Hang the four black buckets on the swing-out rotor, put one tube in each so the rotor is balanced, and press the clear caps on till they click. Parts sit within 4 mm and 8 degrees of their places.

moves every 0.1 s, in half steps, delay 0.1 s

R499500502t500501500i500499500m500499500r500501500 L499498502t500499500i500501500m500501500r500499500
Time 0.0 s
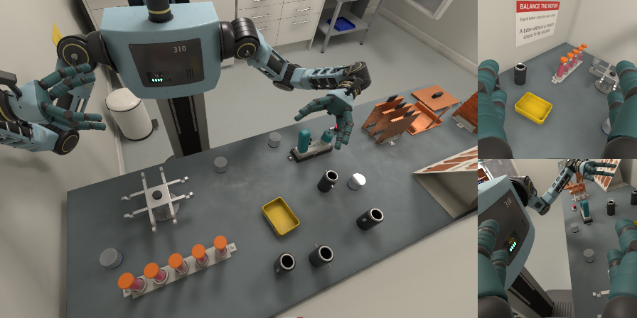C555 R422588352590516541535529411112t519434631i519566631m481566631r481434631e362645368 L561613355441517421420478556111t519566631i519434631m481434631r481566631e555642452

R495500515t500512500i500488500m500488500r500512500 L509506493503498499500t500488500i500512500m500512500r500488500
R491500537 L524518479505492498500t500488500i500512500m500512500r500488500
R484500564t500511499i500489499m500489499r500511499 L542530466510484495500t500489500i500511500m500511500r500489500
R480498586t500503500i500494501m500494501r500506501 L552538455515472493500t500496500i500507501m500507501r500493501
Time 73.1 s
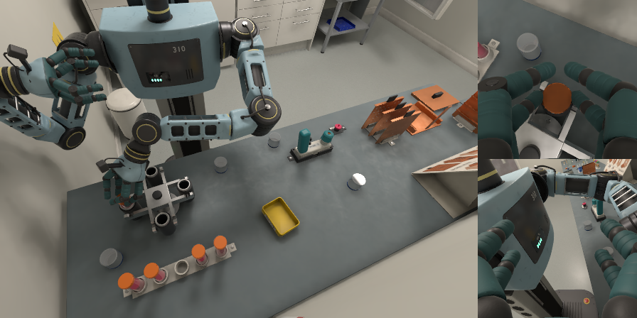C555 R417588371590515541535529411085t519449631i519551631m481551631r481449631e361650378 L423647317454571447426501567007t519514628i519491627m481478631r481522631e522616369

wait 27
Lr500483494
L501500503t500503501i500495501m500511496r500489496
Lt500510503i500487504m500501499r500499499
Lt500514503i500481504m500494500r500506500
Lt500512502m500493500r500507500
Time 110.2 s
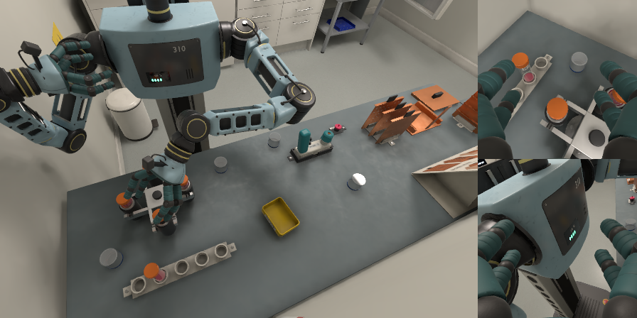C555 R415588381571515569564529429085t519449631i519551631m481551631r481449631e364649373 L452627306452558434419500559084t519550631i519450631m481450631r481550631e545609377

hold
hold
hold
hold
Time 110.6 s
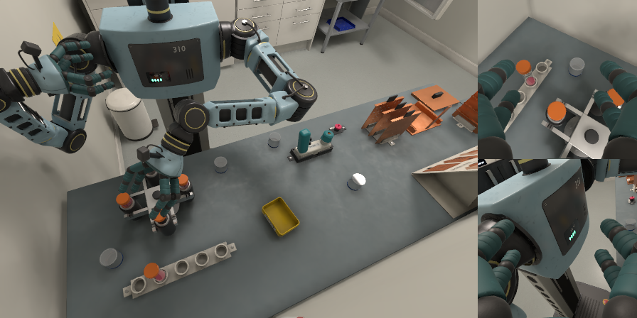C555 R415588381571515569564529429085t519449631i519551631m481551631r481449631e364649373 L452623306452558434419500559084t519550631i519450631m481450631r481550631e545607376

hold
hold
hold
R505500504
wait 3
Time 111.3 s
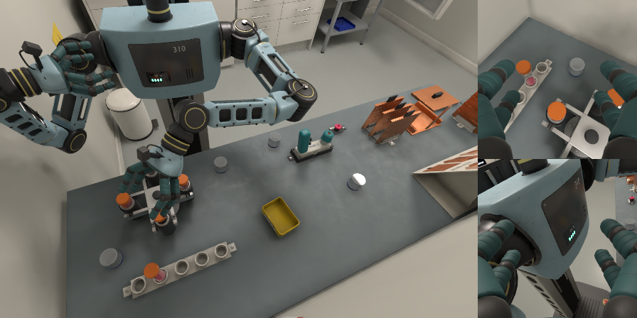C555 R416589381571515569564529429085t519449631i519551631m481551631r481449631e364649373 L452623306452558434419500559084t519550631i519450631m481450631r481550631e545607376

hold
B500501500
B496507500
R503498503 B489518499
B481531498
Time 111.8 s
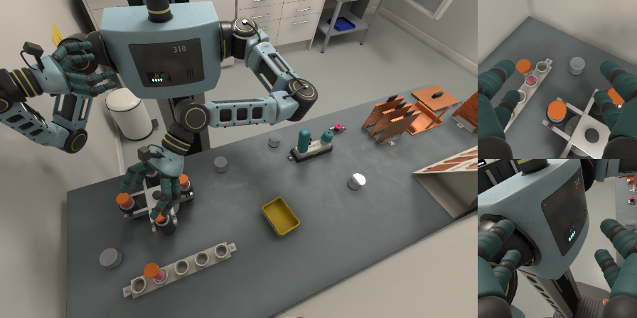C555 R417589383571515569564529429085t519449631i519551631m481551631r481449631e367649376 L453624308452558435420500559084t519550631i519450631m481450631r481550631e548607379

B475541497
B471548497
B470550497
B471547497
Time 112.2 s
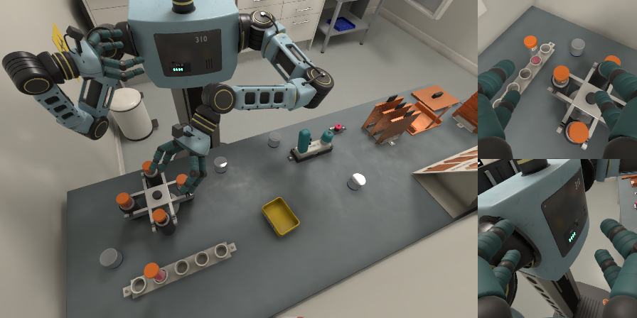C555 R433588399571516568563529428085t519449631i519551631m481551631r481449631e379649388 L468623323451557435420500560084t519550631i519450631m481450631r481550631e560607390

B475540497
B481531497
B489519498
L495502496500500500500
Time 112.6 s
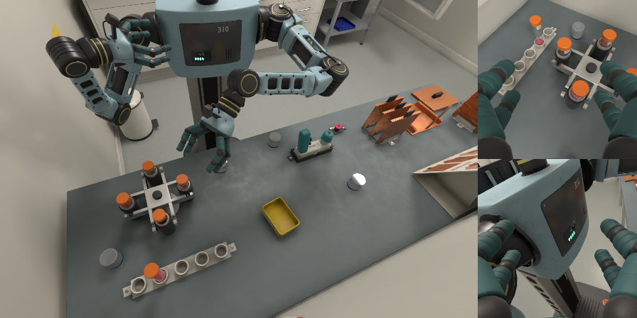C555 R446588413572516568562529427085t519449631i519551631m481551631r481449631e393649404 L481623337450557435421500561084t519550631i519450631m481450631r481550631e574607404

hold
hold
hold
hold
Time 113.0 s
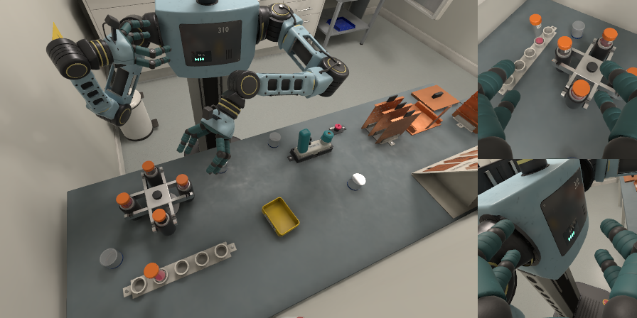C555 R445589411572515568562529427085t519449631i519551631m481551631r481449631e394649405 L480623336450558435421500561084t519550631i519450631m481450631r481550631e575607405

L504496508
hold
hold
hold
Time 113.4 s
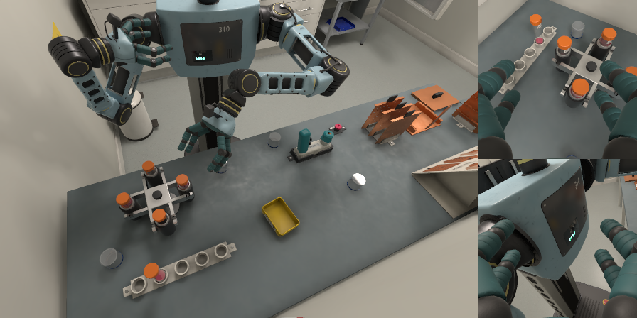C555 R446588412572515568562529427085t519449631i519551631m481551631r481449631e394649405 L480623336450557435421500561084t519550631i519450631m481450631r481550631e575607405

hold
hold
L508518520500502500500
L513542534503504499500
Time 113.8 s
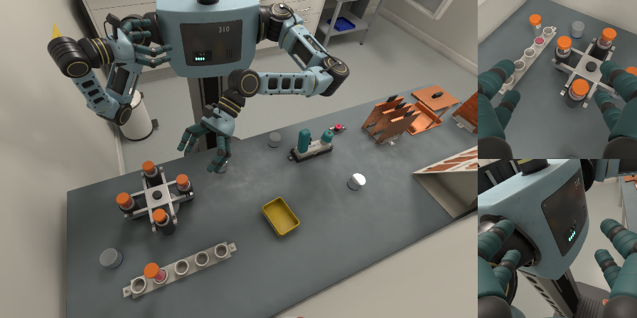C555 R446588412572515568562529427085t519449631i519551631m481551631r481449631e394649405 L480624337450557435421500561084t519550631i519450631m481450631r481550631e575608405

L521570556506508494500
L526590571510510491500
L530602583512514489500
L531608587513516488500
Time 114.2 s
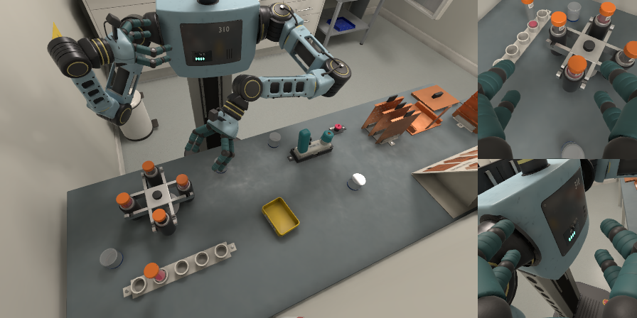C555 R446588412572515568562529427085t519449631i519551631m481551631r481449631e394649405 L483634345449561439423500564084t519550631i519450631m481450631r481550631e579611409

L530610589513516488500
L529608587513516488500
L526594577512512491500
L522576563509510493500
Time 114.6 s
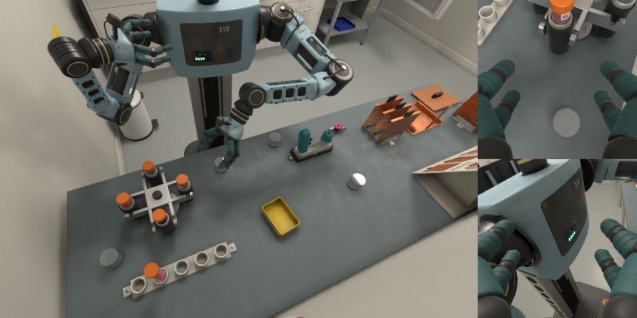C555 R446588412572515568562529427085t519449631i519551631m481551631r481449631e394649405 L488652359449568447429501570084t519550631i519450631m481450631r481550631e586617417

L515548541
hold
L503510510
L501502504500500500500
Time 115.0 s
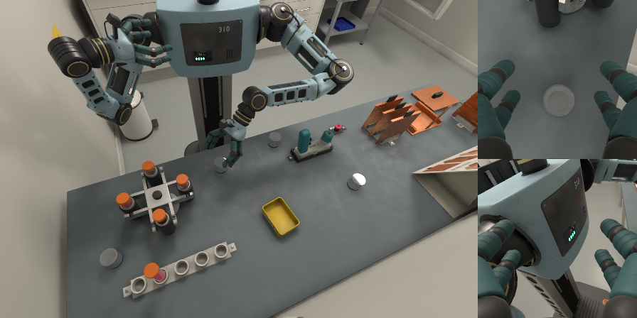C555 R446588412572515568562529427085t519449631i519551631m481551631r481449631e394649405 L490660365449571451431500573084t519550631i519450631m481450631r481550631e589620421

hold
hold
L499520502t500494500i500505500m500505500r500495500
L497542501t500488500i500511500m500511500r500489500
L497558501t500488500i500511500m500511500r500489500
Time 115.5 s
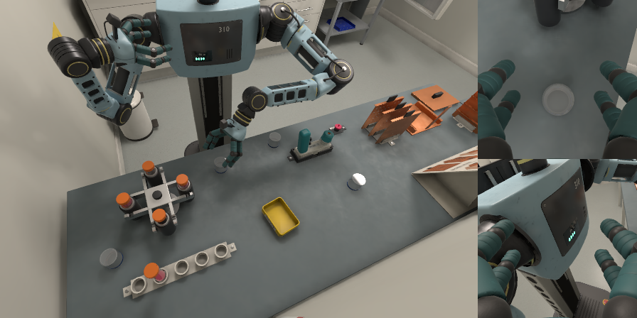C555 R446588412572515568562529427085t519449631i519551631m481551631r481449631e394649405 L490661365449571451431500573078t519547631i519452631m481452631r481548631e588621422

L497560503t500495500i500510500m500510500r500490500
L499544504t500497500i500504500m500504500r500496500
Lt500498500
L501510503t500493499i500507499m500507499r500493499
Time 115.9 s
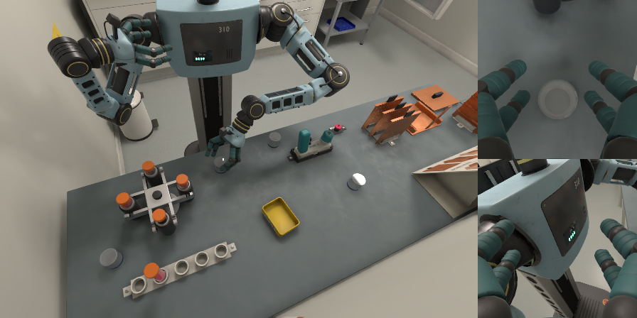C555 R446588412572515568562529427085t519449631i519551631m481551631r481449631e394649405 L489669365449571451431500573060t519538631i519462631m481462631r481538631e587624423

Lt500498500i500504500m500504500r500496500
Lt500501500i500501500m500501500r500499500
Li500498500m500498500
Lt500494500i500506500m500506500r500494500
L499500502t500488500i500512500m500512500r500488500
